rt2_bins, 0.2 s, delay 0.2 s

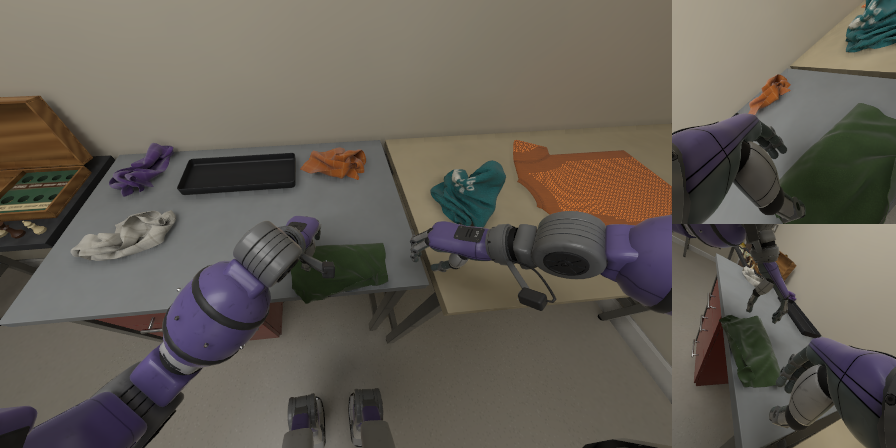R 337 -219 902, 9 10 -99, 64 76 13, 27, tips 15 26 125, 23 68 125, 7 68 126, -10 40 66. L 397 30 877, 3 -2 -100, -97 24 -4, 66, tips 15 -6 125, 21 -87 126, 4 -88 125, -12 -90 122. Base. Head -5 55. Camera 142 -6 1342, 57 -5 -82, -9 -100 0

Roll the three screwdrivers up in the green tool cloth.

0 128 128 128 128 128 128 184 128 128 128 128 128 128 128 128 128 128 128 128 132 123 118 128 132 145 69 128 128 128 128 128 128 128 128 128 128 128 128 128 128 128 128 128
